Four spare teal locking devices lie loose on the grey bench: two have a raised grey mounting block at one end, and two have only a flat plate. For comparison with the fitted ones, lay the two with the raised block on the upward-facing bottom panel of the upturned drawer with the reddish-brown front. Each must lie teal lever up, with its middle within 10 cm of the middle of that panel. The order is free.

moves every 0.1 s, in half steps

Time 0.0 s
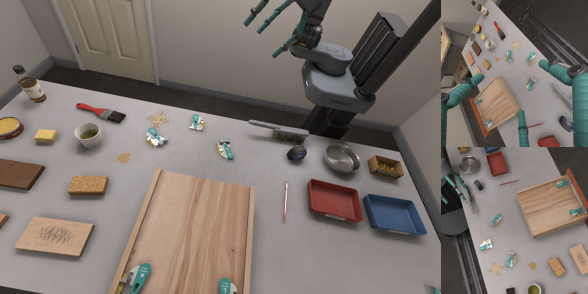C552 R539576417443581488509521597128e601527481

hold
B504500505
B515500517
B529500532
B542499546
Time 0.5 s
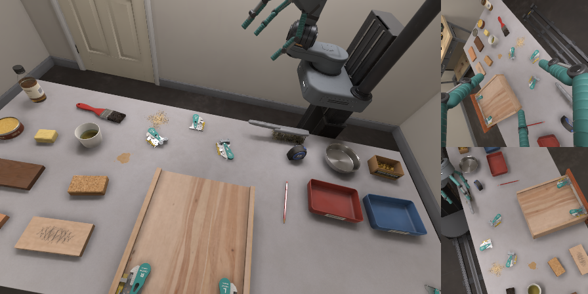C552 R535576410443581484503521598128e595527479

B552496557
B558494563
B558492565
B554489561
B546489553
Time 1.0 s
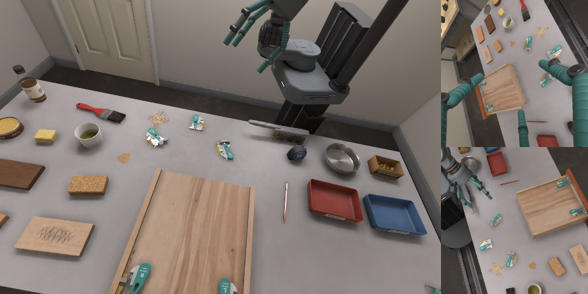C552 R522577390449581472480521596128e565527470

B536490542
B523492528
B509496512
hold
hold
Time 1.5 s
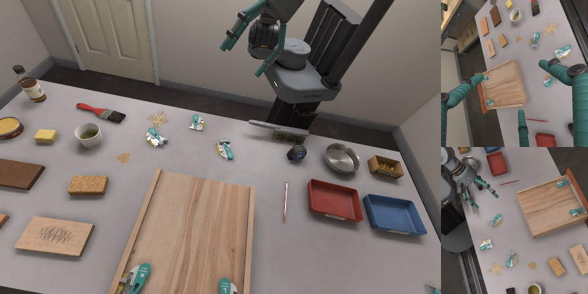C552 R520576385451581468473521594128e555527467

hold
hold
hold
hold
hold
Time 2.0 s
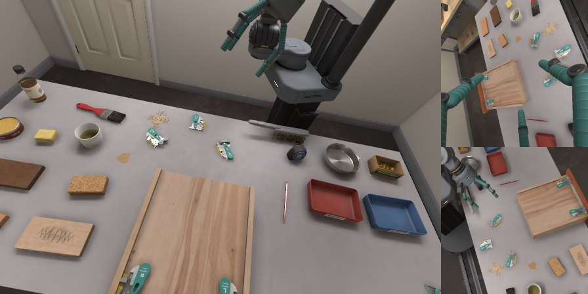C552 R521576385451581468473521594128e555527467

hold
hold
R501520506495504493480
R504544509487506486500
R505564513482508479500
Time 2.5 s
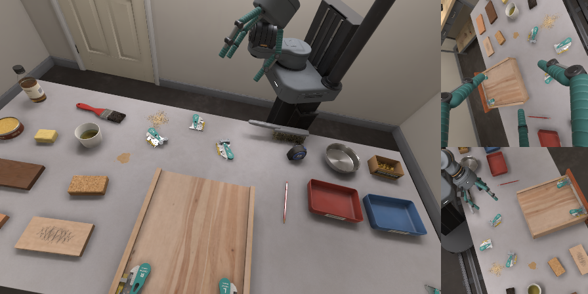C552 R521581385454582466477526594124e555527470

R505576515480510473500
R505584515482512471500
R505588513484512469500
R507590513487512466500
R505590513491512465500
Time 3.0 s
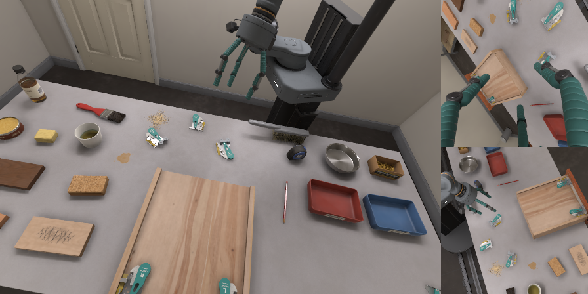C552 R522607390475587457500545589108e554527477

R505590513493514467500
R504592511493516467500
R506592511496518468500
R504590511498520470500
R504590509500522469500
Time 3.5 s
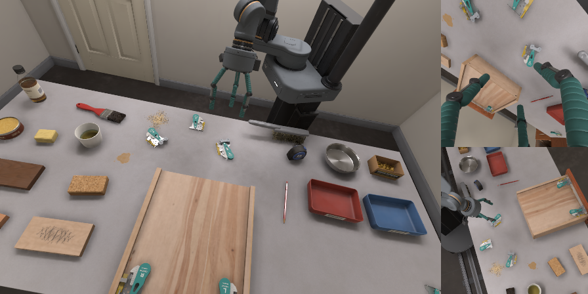C552 R523630392493589456525544586108e548529470

R504590509500522469500
R504588507500522471500
R505588507503524473500
R507590505505524473500
R506588501507522474500
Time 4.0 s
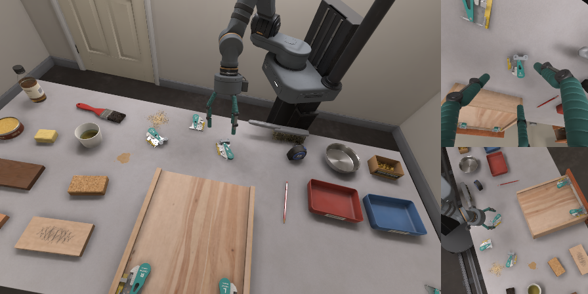C552 R525655394508591459555531578108e537542458

R506574499508518480500
R506554497506512487500
R504526497503506493500
hold
hold
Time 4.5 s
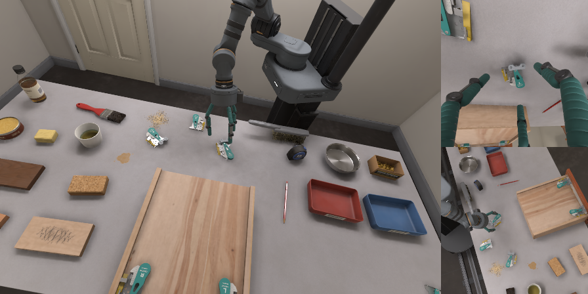C552 R526667394514591462565520573108e532550451

R500500500
R502504498500500500484
R504524491
R507544482
R507544482
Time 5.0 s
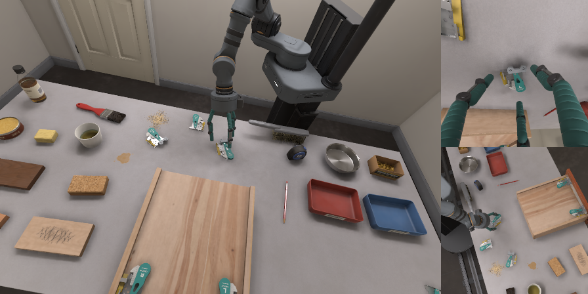C552 R527673392514592462565520573092e531555449

R508532486
R505518493
R499508496
R500504498
hold
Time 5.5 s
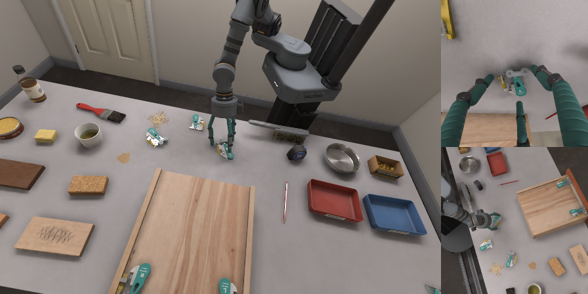C552 R527677390514591462565520573092e531559446

hold
R500500502500500500464
hold
R500500500
hold
hold
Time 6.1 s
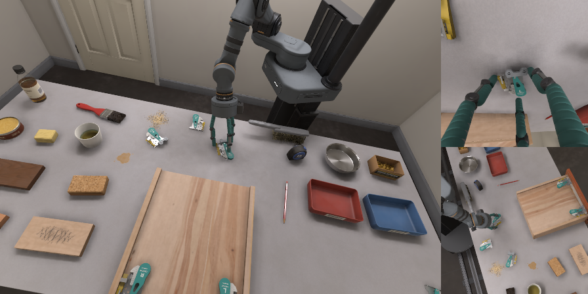C552 R527677390514591462565520573075e531559446

hold
hold
hold
hold
hold
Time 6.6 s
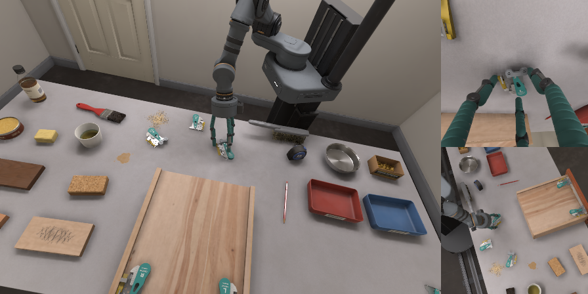C552 R527677390514591462565520573073e531559446

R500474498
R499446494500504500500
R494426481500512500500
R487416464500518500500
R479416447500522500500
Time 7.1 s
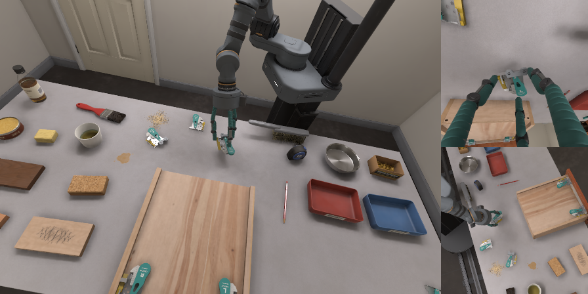C552 R526662386511591460571521568073e534547447

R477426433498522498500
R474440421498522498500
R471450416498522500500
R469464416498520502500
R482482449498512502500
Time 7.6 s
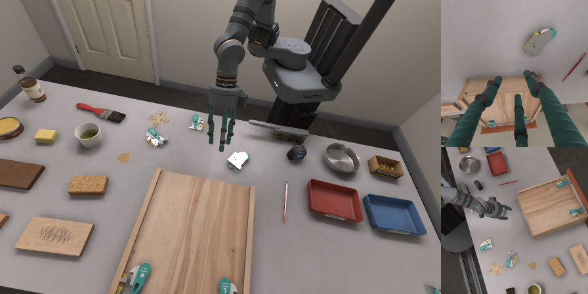C552 R519647367504591458582521553056e535540437

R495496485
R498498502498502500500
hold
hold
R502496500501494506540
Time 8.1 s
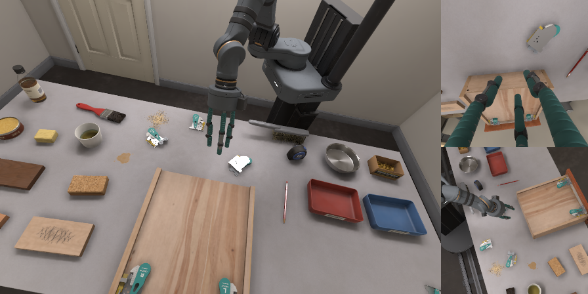C552 R518645363502590457584521550056e536540436

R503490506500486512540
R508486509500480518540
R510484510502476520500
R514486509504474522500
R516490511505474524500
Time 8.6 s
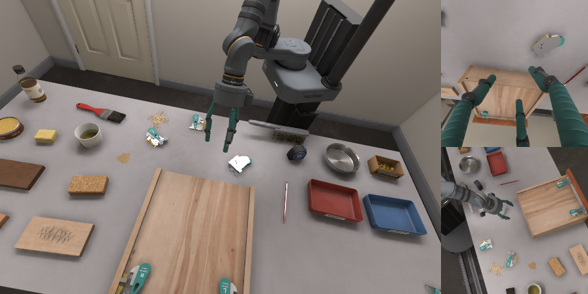C552 R520642365495591458568534565087e541537438

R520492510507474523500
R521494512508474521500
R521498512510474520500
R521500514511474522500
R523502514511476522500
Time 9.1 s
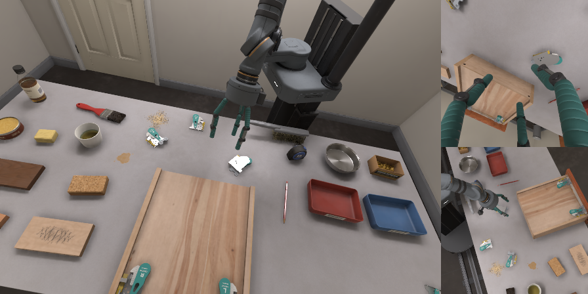C552 R526640369486591462541540582096e548532438

R525504513512476520500
R527506513514474520500
R527508513512474520500
R527512513510474520500
R529514515510474520500
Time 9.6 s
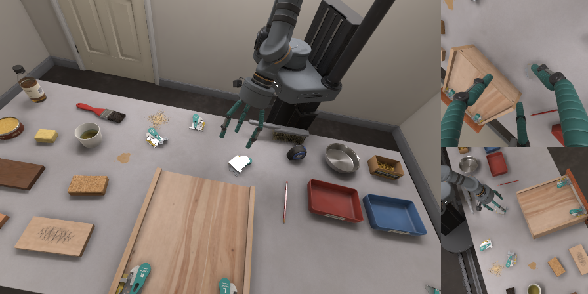C552 R533642372477591467512537592096e556530436

R531518514511474522500
R531522512507474523500
R528528509503476524500e517522491
R528532509499478527500e525532491
R526536507495480527500
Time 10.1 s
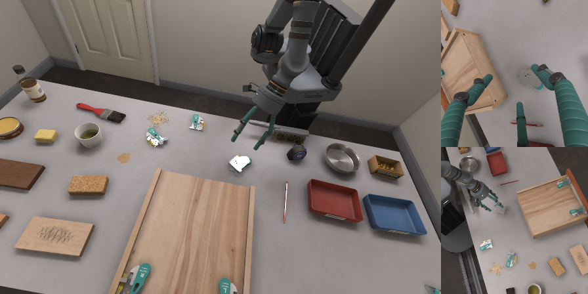C552 R541649376464586464482531593096e562535432

R527540501491480526500
R523546493487484527500
R517548493483488526500
R511544492483490520500
R504534491488494513500
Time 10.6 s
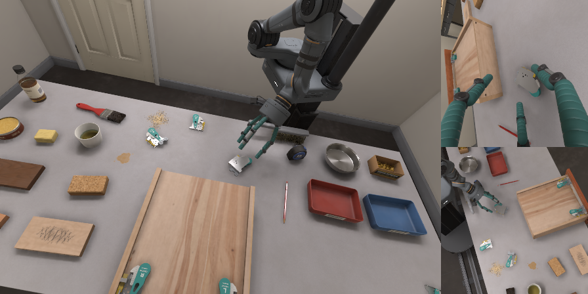C552 R546662375450570449462536585096e577552424

R501520494493498505500
R500506498
hold
hold
R492524491
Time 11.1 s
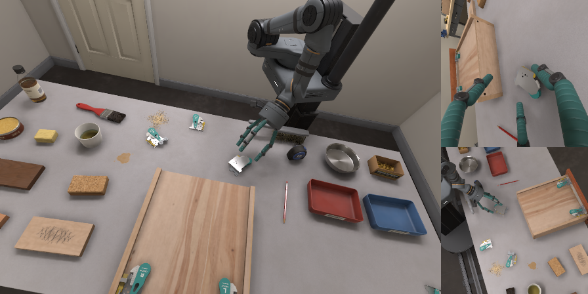C552 R546664374449567446461538584096e580556423

R484548481502500502489
R482548481
R489538486
R495524493498500498500
R496512499
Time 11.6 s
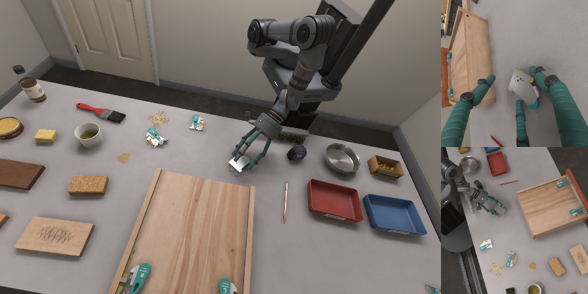C552 R543675370448567447461537584085e578567416

R498506498
hold
hold
R500498502500500500471
hold
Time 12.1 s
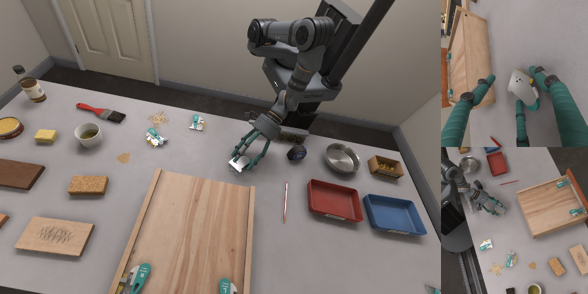C552 R543675370449567446461537584084e578567416

R500500500
hold
hold
hold
hold
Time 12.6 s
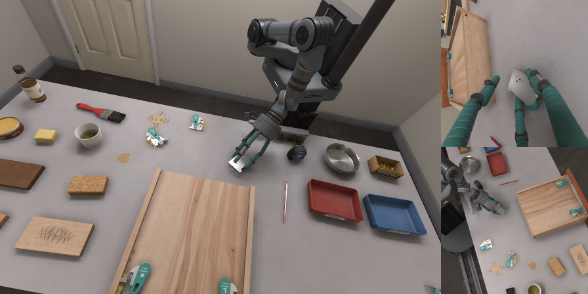C552 R543675370448567446461537584066e578567416

hold
hold
hold
R500480500
R500460498
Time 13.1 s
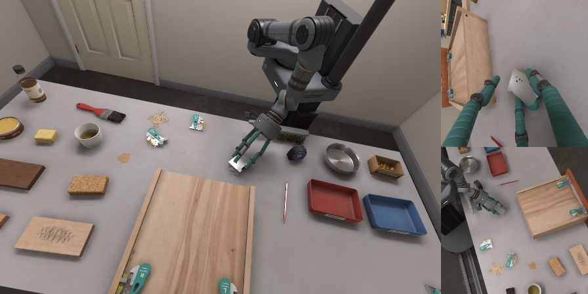C552 R543674370449567446461537584066e578566417

R497450494495508495500
R496446489490516490500
R495446483485518487500
R492452479483520485500
R491458477485520487500
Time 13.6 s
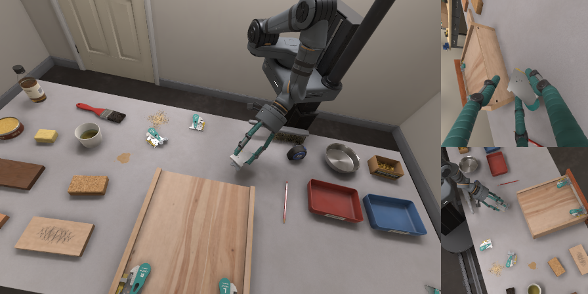C552 R542661367448567447474547584066e573554423

R494466479487516488500
R495480487
R497494496496502499500
hold
hold
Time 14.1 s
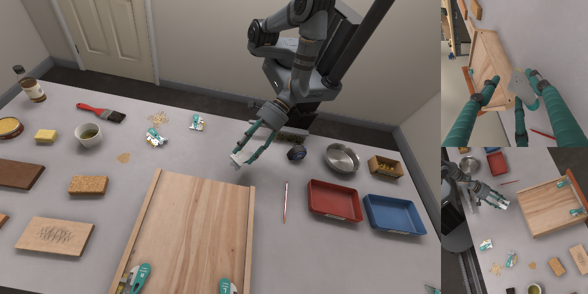C552 R540655364448566446486555582066e572551424

R497484486495508495500
R491470473487518488500
R487464466484522483500
R486464462480522483500
R486468458478524484500
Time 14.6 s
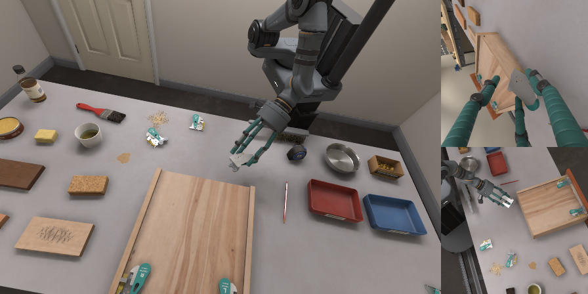C552 R538648357447566447505565576066e568548425

R484472458478524484500
R483474456480522481500
R483478456480522481500
R484480458480522481500
R486482458478522482500
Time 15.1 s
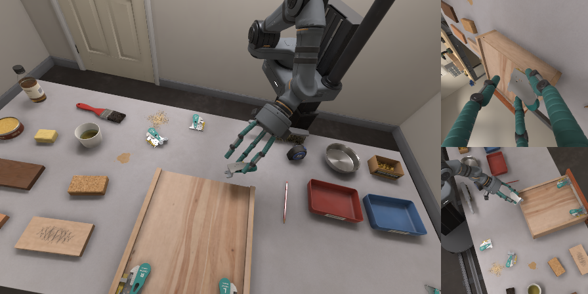C552 R533641345447566447533574558066e565548422

R486486458478522482500
R486488460478522482500
R486488460480522481500
R486490460480520481500
R486492460478520480500
